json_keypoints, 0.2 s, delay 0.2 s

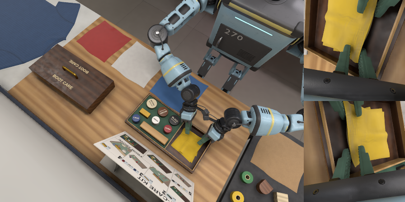R 567 17 33, 49 43 -76, 85 -2 53, 17. L 579 98 33, 51 -21 -83, -85 3 -53, 17. Base. Camera 926 -31 969, -37 -19 -91, -56 82 6
{"right": {"points": [508.0, -34.1, 124.1, 551.2, 17.6, 23.1, 582.7, 16.7, 43.0]}, "left": {"points": [517.2, 122.7, 133.1, 563.2, 98.3, 23.4, 594.6, 97.0, 43.2]}, "base": [0.0, 0.0, 0.000]}

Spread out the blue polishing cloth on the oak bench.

{"right": {"points": [493.8, -40.0, 188.5, 518.5, 11.0, 80.2, 560.7, 9.8, 99.2]}, "left": {"points": [503.8, 116.7, 198.0, 530.0, 94.2, 80.8, 572.2, 92.3, 99.8]}}
